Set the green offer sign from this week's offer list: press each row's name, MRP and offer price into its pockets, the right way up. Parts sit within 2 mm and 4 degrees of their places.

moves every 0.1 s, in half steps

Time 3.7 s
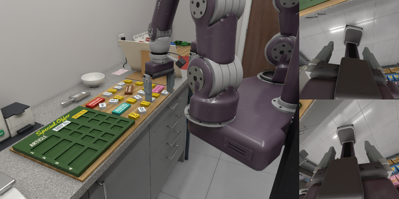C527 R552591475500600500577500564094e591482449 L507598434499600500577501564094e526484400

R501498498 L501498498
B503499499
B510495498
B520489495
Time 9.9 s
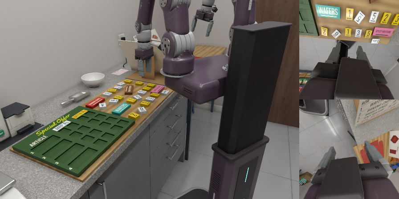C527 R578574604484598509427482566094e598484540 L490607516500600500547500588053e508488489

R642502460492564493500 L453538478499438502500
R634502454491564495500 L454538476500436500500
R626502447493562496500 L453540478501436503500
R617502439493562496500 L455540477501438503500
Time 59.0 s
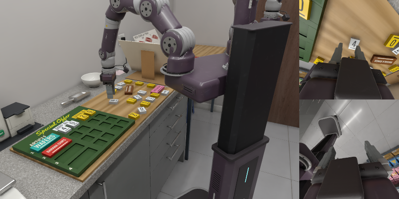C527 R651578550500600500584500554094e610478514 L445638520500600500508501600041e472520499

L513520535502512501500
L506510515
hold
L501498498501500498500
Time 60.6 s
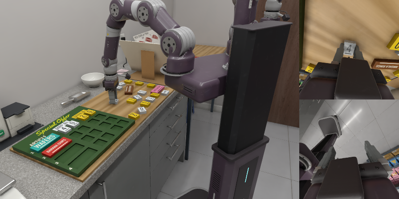C527 R651578550500600500584500554094e610478514 L446648523500600501511499599033e470528504

L501494498
L501474498
L498452495
L495442481498502499500
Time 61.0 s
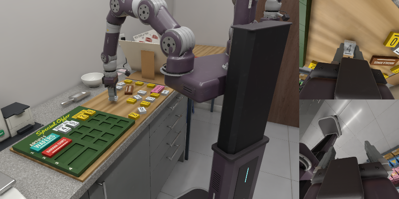C527 R651578550500600500584500554094e610478514 L446641523500600501512499599033e471524503

L488444461498506499500
L476458432500508500500
L468474406500510500500
L461486386498514499500
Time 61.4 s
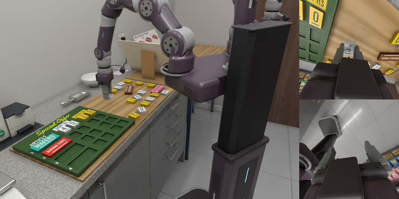C527 R651578550500600500584500554094e610478514 L441634507500600501518499598033e470516493

L457492377497514501500
L456496374497514501500
L456498374499514502500
L458498375499516502500
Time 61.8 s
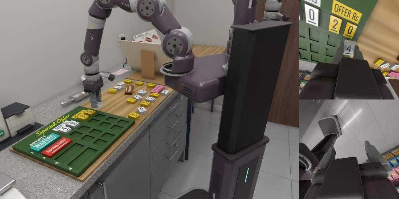C527 R651578550500600500584500554094e610478514 L432633481500600501528499596033e463514476

L456500374497516501500
L456504374497514501500
L457508377497514501500
L462514387497514501500
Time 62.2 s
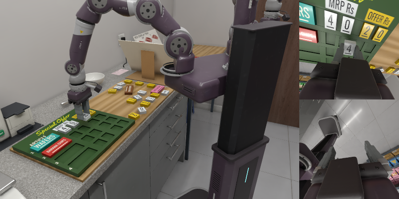C527 R651578550500600500584500554094e610478514 L424634456500600501539499592033e459517459

L465518403499512502500
L477522427499508502500
L485522453
L492514477497502501500
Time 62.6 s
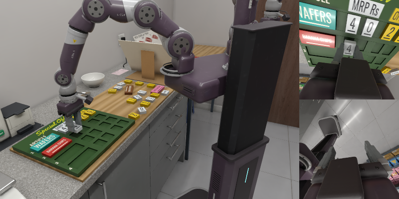C527 R651578549500600500584500554094e610478514 L420639442500600501543499590033e456522448

hold
hold
hold
hold
hold
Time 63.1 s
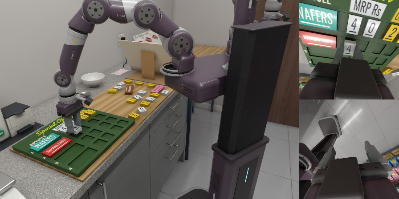C527 R651578550500600500584500554094e610478514 L420639441500600500544500590033e456523448

L502510501
L503522502
L503524502
L502518501
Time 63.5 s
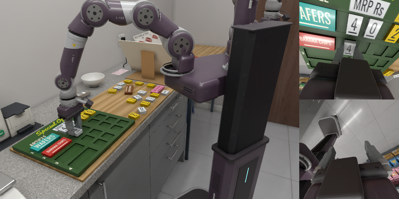C527 R651578550500600500584500554094e610478514 L420643442500600500543500590033e455526448

L502514501
L503512499
L503508499
hold
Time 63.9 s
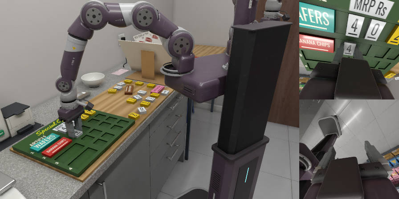C527 R651578550500600500584500554094e610478514 L420645442500600500543500590033e454528448

hold
hold
L502504501500500500515
L502504501500500500507
hold
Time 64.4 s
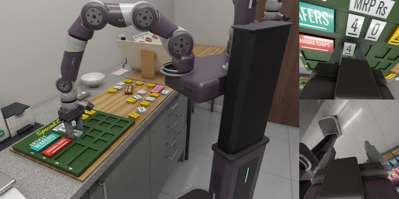C527 R651578550500600500584500554094e610478514 L420645442500600499544500590040e454529448

L502500501
L502486501
L502462501
L507446508
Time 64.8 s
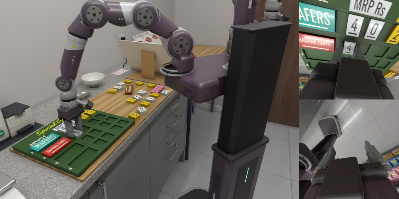C527 R651578550500600500584500554094e610478514 L420642442500600500544500590040e455526448

L517452523
L531466547
L546480574
L559488595
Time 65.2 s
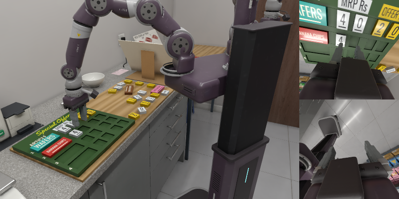C527 R651578549500600500584500554094e610478514 L425635451499600500544501590040e459517454

L567492606
L572494609
L573498612
L573498612
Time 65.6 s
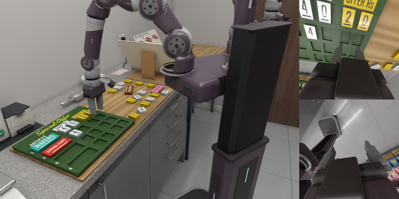C527 R651578550500600500584500554094e610478514 L439634474499600499544501590040e464512470

L571498611
L571500611
L570500613
L570498613
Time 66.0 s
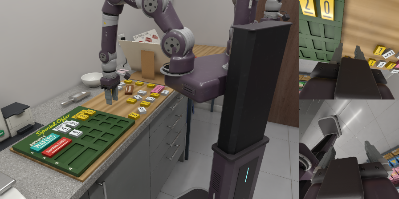C527 R651578550500600500584500554094e610478514 L452634497499600499543501590040e472511488

L573498612
L573500612
L570500613
L570502613
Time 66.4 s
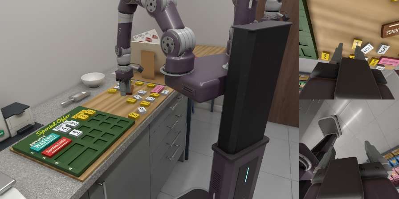C527 R651578550500600500584500554094e610478514 L466634521499600499544501590040e484512504

L570504613
L567510606
L561518596
L549522576
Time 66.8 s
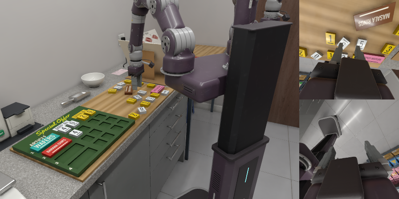C527 R651578550500600500584500554094e610478514 L479636544499600499543501590040e495517517

L535524552
L520520530
L507510513501502498500
hold
